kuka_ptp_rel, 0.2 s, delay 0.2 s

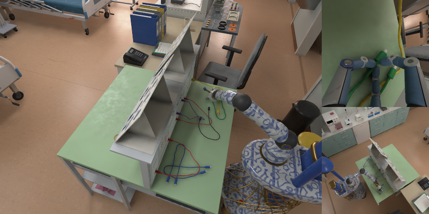R joints 2 55 -44 99 4 8 112, 499 -430 10, 14 -66 -74, -77 -54 34, 11, tips 0 -8 134, 17 10 133, -10 8 134. Torso joints 465. Base. Camera 526 790 1185, 21 -62 -75, -95 -32 0

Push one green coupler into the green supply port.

PTP_REL {A1 -0.21, A2 -0.93, A3 -0.32, A4 0.06, A5 -0.15, A6 0.74, A7 -0.40}
GRIP(0.0)
